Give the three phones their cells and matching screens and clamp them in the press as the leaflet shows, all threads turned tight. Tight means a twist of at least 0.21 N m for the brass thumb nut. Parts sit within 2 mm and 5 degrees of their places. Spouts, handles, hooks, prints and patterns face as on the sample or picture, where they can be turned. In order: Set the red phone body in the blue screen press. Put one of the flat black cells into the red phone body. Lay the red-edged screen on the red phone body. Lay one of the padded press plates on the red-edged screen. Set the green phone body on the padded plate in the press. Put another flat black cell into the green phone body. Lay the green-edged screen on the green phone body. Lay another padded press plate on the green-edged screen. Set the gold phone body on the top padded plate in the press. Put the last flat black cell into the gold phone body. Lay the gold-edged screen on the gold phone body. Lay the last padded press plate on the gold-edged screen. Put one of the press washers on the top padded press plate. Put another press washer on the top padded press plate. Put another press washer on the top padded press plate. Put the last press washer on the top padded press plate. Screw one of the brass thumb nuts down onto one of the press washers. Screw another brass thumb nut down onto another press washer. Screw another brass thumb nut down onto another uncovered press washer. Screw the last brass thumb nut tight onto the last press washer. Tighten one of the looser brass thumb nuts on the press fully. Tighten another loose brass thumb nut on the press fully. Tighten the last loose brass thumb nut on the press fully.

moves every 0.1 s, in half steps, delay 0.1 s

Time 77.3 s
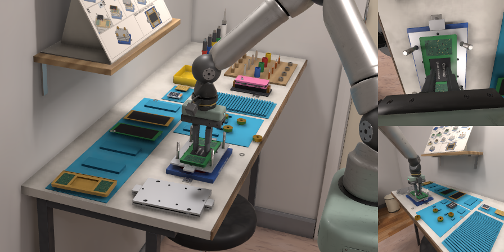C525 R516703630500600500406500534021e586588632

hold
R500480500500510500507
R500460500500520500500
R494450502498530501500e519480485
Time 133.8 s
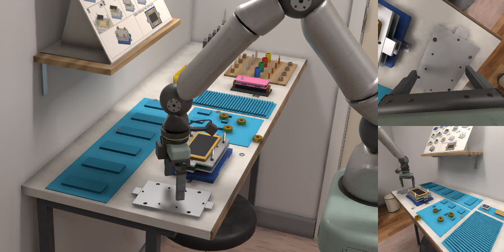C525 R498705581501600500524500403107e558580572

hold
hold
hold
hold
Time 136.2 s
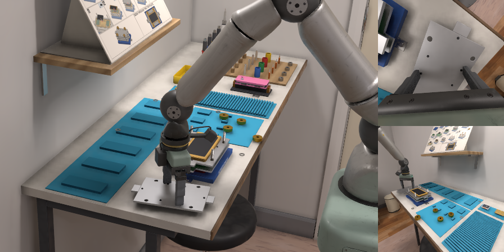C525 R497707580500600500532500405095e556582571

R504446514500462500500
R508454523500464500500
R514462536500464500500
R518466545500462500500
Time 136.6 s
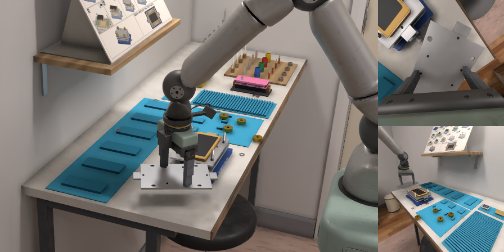C525 R499696584500600500558500418095e563576574

R520470551500462500500
R517472549500464500500
R517478549500462500500
R520482553500462500500
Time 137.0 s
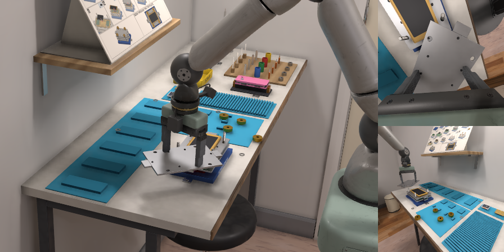C525 R503690595500600500579500439095e569573580

R521490555499464498500
R521494555500464500500
R519498555500462500500
R521498555500462500500
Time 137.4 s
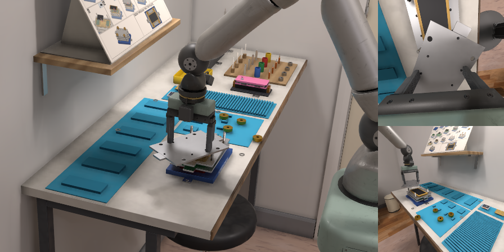C525 R507688607500600500593500464095e573571585

R521498556500462500500
R521498556500464500500
R521498555500464500500
R518498553500464500500
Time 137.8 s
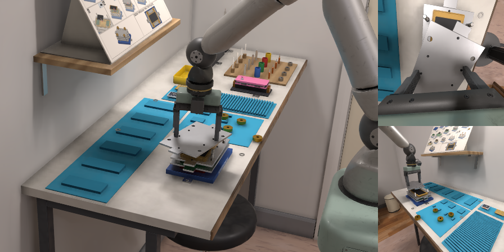C525 R512688619500600500600500492095e575571592

R517498547500468500500
R514502538500476500500e507502527
R510508522500484500500
R504510509500492500500
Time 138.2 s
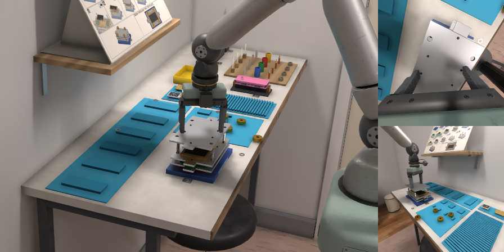C525 R515689628500600500599500514095e577572597

R501508502
hold
hold
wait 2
R502504499
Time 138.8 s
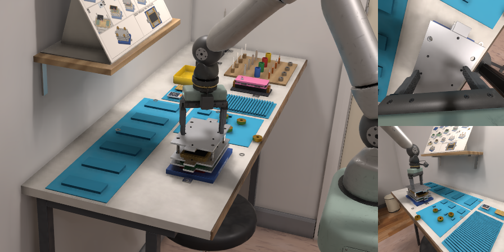C525 R516690629500600500599500516095e577572599

R502510499
R501514502
R501516502
R500518500
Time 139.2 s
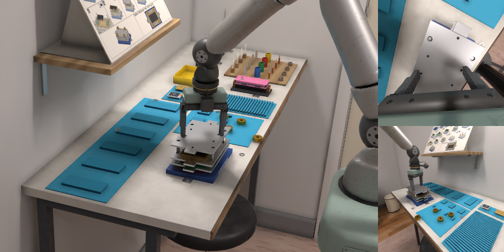C525 R516693629500600500599500516095e576573600

R500518500
R500514500
R500510500
hold
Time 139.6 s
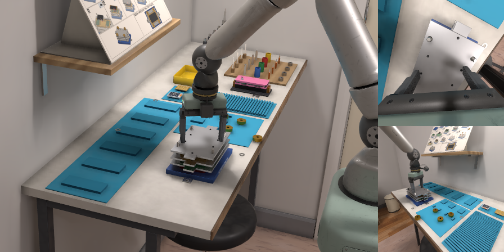C525 R516697629500600500599500516095e574575601

R500500500498498501500
hold
R500500500500500500500
hold
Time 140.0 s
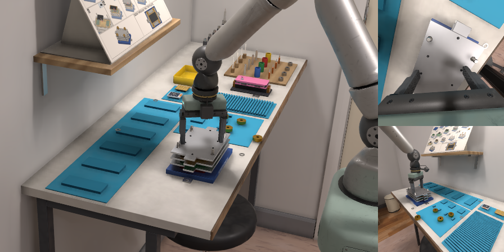C525 R516697629500600500599500517095e573575601

hold
R500502500500500500510
R500502500500500500507
R500500500
R500490500
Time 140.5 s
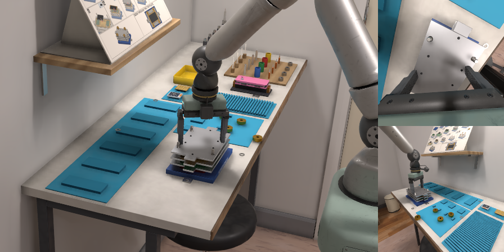C525 R516697629500600500599500517105e573575601

R500480500
R500484500
R500494500
hold
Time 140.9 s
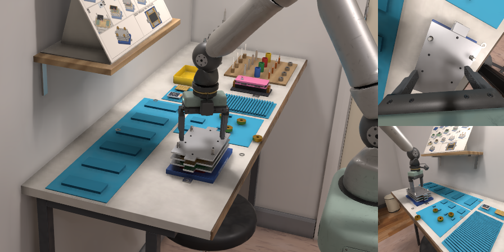C525 R516695629500600500599500517102e575574600

hold
R509478504500492500460
R524458512500482500460
R554462525500474500460
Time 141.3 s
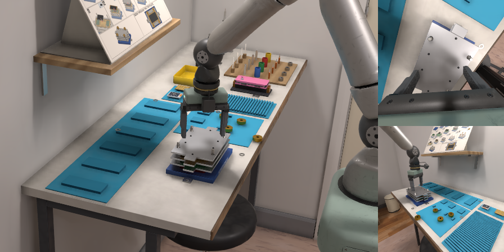C525 R517691630500600500598500521081e576573600

R581482539500470500462
R595498545500470500500
R592512544500470500500
R574542536500468500500
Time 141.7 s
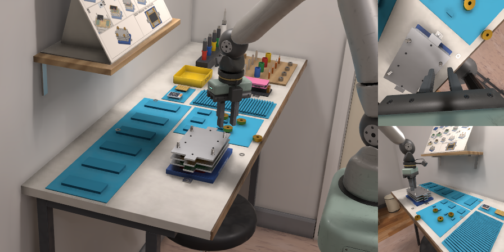C525 R535688638500600500591500542028e588568600

R555568527500470500500
R533574516501474498500
R517566508502480499500
R505548503500486500500
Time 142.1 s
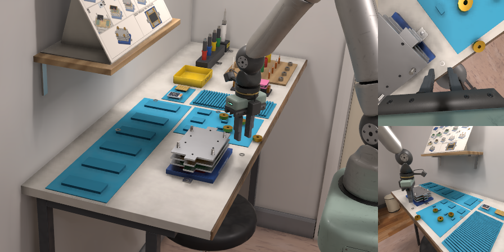C525 R545702643500600500580500561028e588571607

R502530501500492500500
R500514500
hold
hold
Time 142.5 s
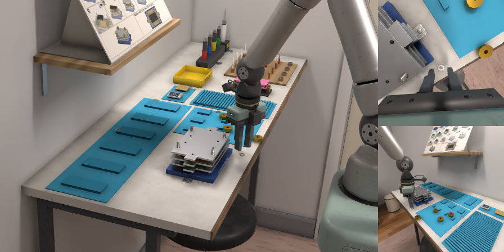C525 R546708644500600500576500565028e585574612

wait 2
R500514500
R500528500
R500530500
R500522500
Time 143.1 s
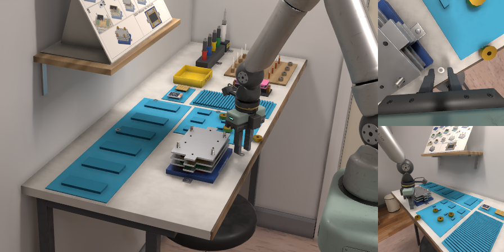C525 R546712644500600500576500565028e584575613

hold
R500504500
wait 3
R500502500500500500484
hold
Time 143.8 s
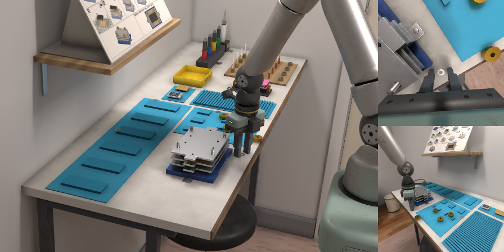C525 R546713644500600500576500565028e582577615

hold
hold
hold
hold
R499478498
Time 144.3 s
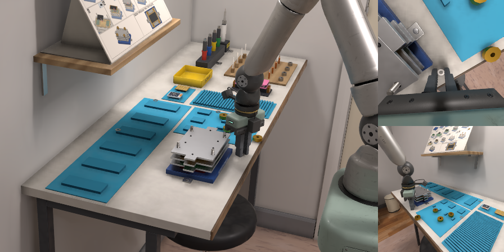C525 R546713644500600500576500565014e582577615

R497454497
R491432488
R481422476
R468428457
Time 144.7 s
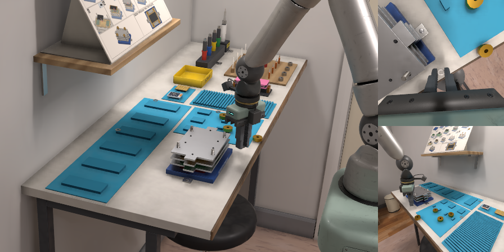C525 R545704643500600500576500565014e586572609

R458442443e515480457
R449462433
R446478427
R445492426498500499500
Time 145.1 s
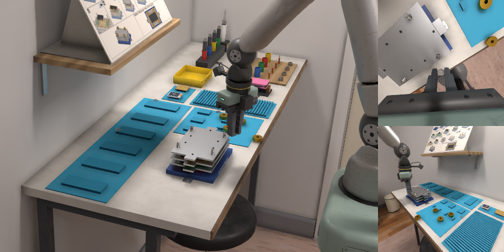C525 R536691631500600500576500564014e590567599

R449498433
R456502443
R467504453
R480510472
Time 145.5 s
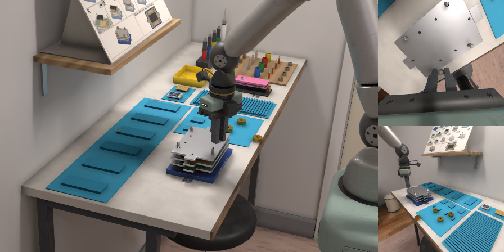C525 R525690616501600500577500564014e585568595

R491512490
R498508499
hold
hold
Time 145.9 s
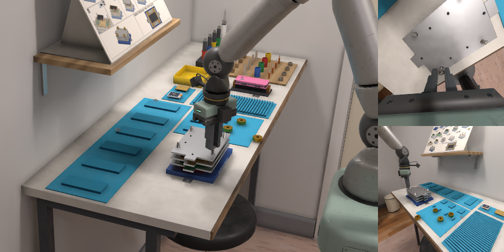C525 R522692612501600499577500564014e582569594

hold
hold
R501506502
R501510502
R501514502
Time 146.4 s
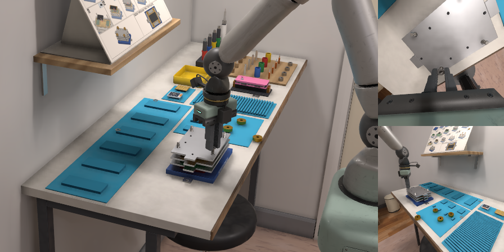C525 R522693612500600499576500564014e582569595

R500516500
R500518500
R500516500
hold
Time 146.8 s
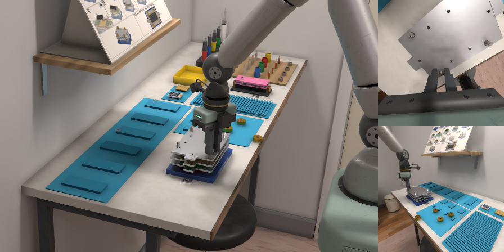C525 R522697612500600499576500564014e580570596

hold
hold
R500500500500500500514
hold
hold
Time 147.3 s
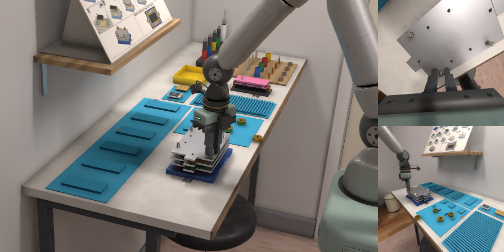C525 R522697612500600499576500564016e579570596

hold
R501486504
R501460510500498500500
R503454534500494500500
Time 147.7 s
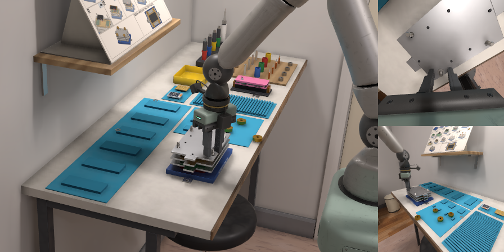C525 R522696613500600499576500564028e580570596

R506470571500490500500
R510490599500486500500
R512504607500484500500
R510512607500484500500
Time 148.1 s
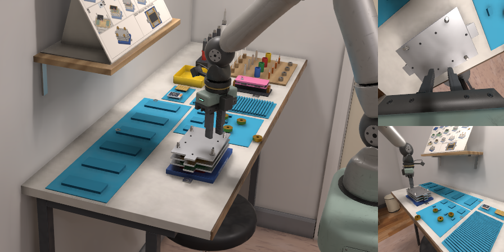C525 R524689627500600499571500570028e584569599

R510514607500484500500
R510514607502484499500e500530562
R510514607502484501500
R512514607501484502500
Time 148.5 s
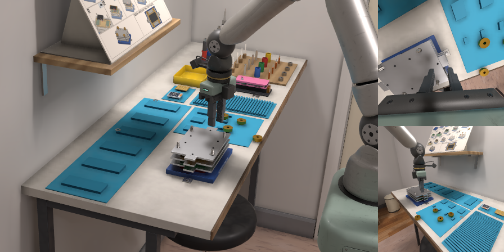C525 R526692650501600499562500578028e583575612

R510514607500484500500
R510514607502486499500
R510514607502486499500
R511514605500484500500
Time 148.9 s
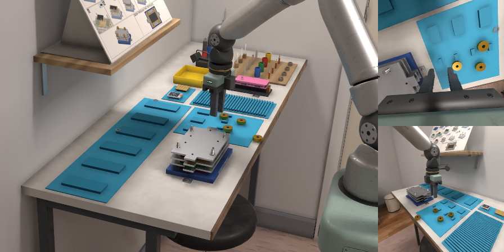C525 R528695674500600500552500585028e583584626

R510514607501484502500
R509514605502484501500
R509514603502484499500
R508522591500488500500
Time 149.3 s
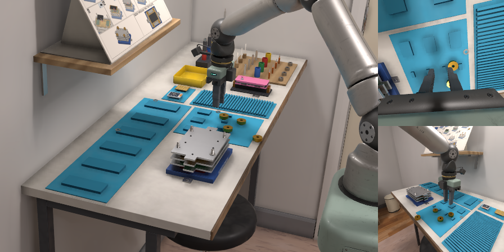C525 R531698698500600500541500591028e583596639

R508532570501490502500
R505534544
R501530520502498499500
R500520506
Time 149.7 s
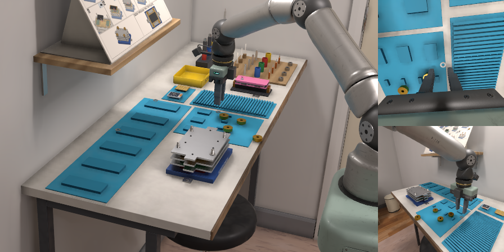C525 R532704714500600499534501594028e583609648

hold
hold
hold
hold
hold
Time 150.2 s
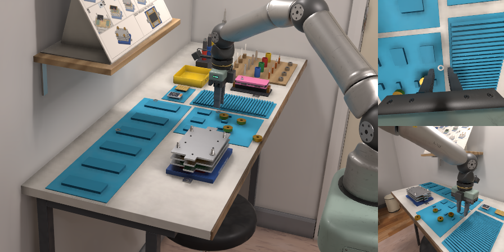C525 R532707715500600500534500594028e582611649

R500516500
R500530500
R499532498
R499522498
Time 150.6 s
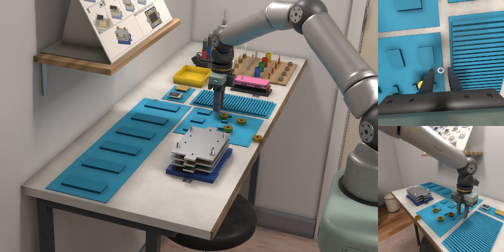C525 R532711715500600500534500594028e582612649

R500512500
hold
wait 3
R502502499500498500484
hold
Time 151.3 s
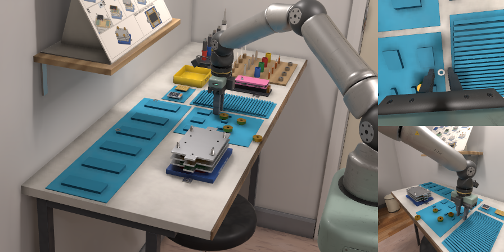C525 R532713714500600500534500594029e581613650

hold
hold
hold
hold
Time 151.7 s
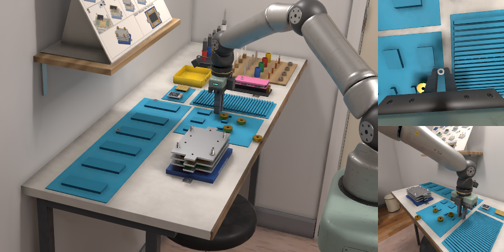C525 R532713714500600500533500594014e581613650

R499476498
R500448492
R499432465
R499434434
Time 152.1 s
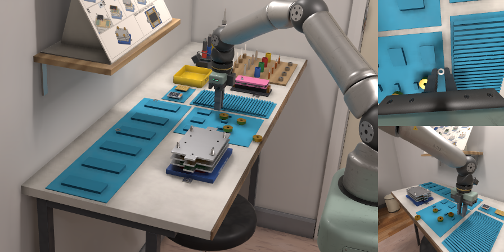C525 R533707713500600500533500594015e582610648

R499450411e520420449
R500470399e517428448
R500480397e512436445
R497478395
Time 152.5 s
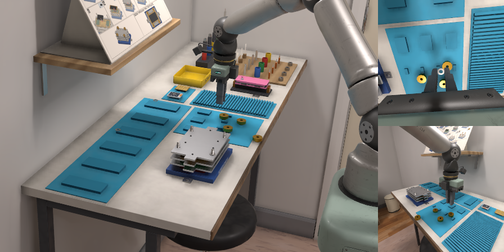C525 R533696695500600500533500594015e586593637

R499478395
R501480394
R500484392
R501490394
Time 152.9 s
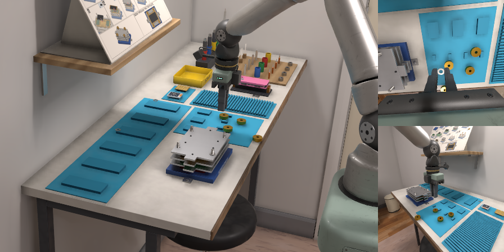C525 R532692672500600501533500594015e588580624

R499494395
R498498399
R500500413
R501502432
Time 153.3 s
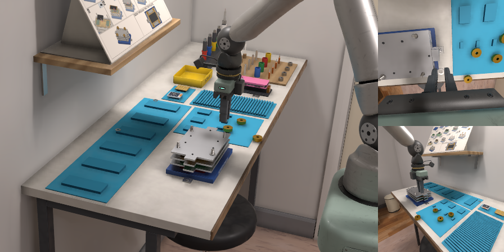C525 R532690649500600501533500594015e589572611

R499508457
R499512480
R500510494
hold
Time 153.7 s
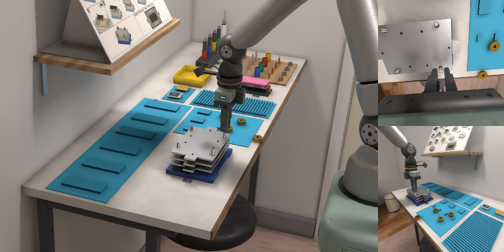C525 R532692638500600500533500594015e589570606

hold
R500500500499502498500
hold
R500500500500500500500
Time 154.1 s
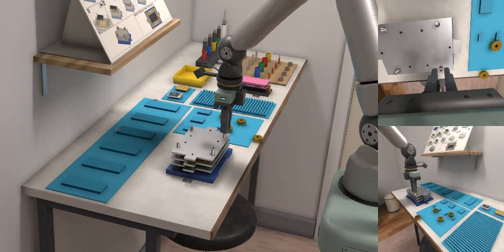C525 R532692638501600500534500594015e589571606

hold
hold
R499506502
R499510502
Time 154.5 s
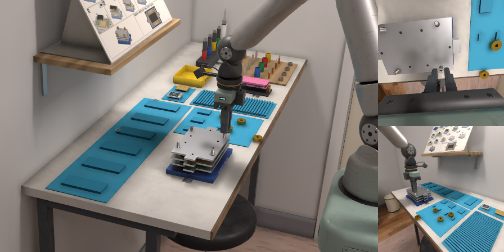C525 R532692638501600500534500594015e589571606

R500514500
R500516500
R500518500
R500516500
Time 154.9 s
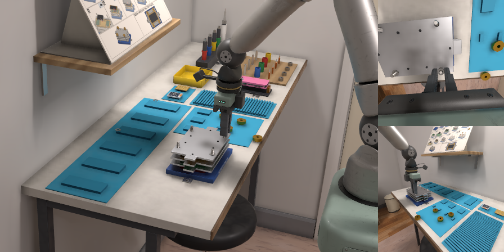C525 R532695638501600500534500594015e587572608

hold
R500502500
hold
hold
R500500500500500500514
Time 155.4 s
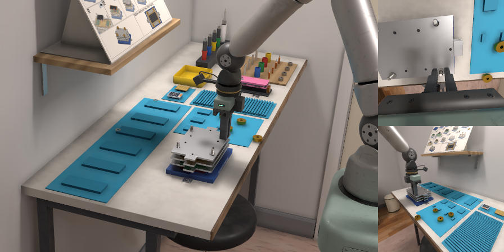C525 R532697638501600500534500594015e586572609

hold
hold
hold
R493488504501498502500
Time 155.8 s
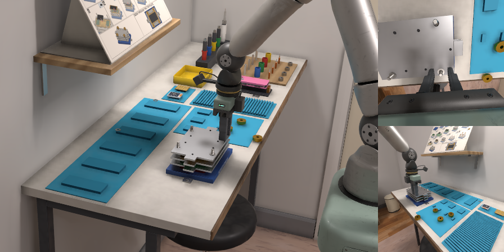C525 R532697638501600500534500594029e586572609

R480466509502496506500
R454460522503494512500
R423476539506490521500
R401492549507486527500e487524538
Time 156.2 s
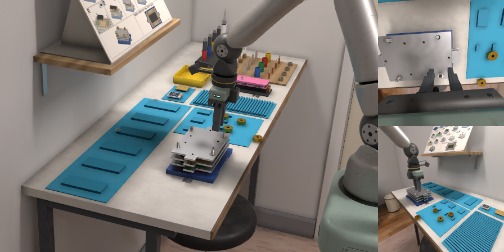C525 R524691642494600502530500595029e588572608

R393496551508486529500e484530548
R393502551508486531500
R395510550508486531500
R397524548506486530500
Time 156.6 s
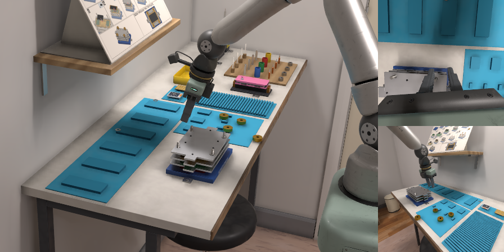C525 R502691653472596505520500598029e583578618

R400538545504486530500
R404544544503490526500
R407542541503492520500
R412534534504494514500
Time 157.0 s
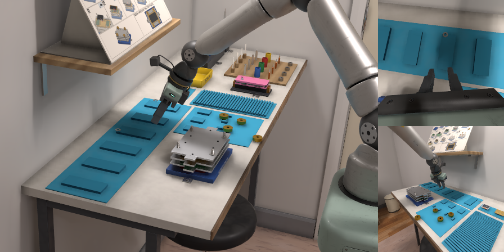C525 R480698663453588505511501599029e577592631

R423526529502496508500
R442516522501498504500
R460510515
R479504508
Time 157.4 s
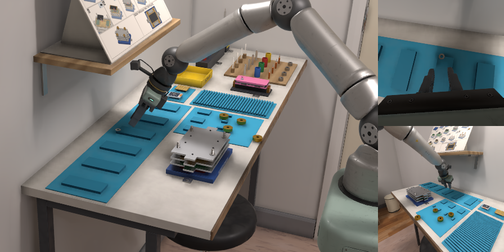C525 R465703669449586504508500600029e568606637

hold
hold
R500500500
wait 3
R480508503
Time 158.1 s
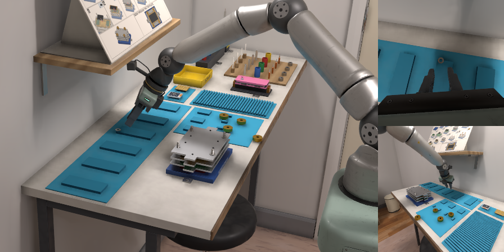C525 R463704669449586504508500600029e566608637

R460516504
R457522503
R466518503
R478518502
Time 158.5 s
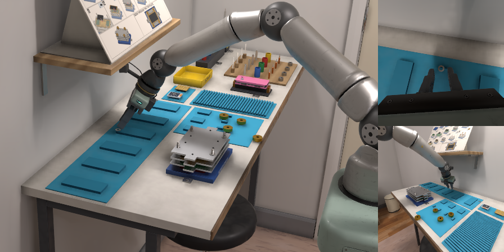C525 R457707670449586504508500600029e561614637

R488518501
hold
hold
R500500500
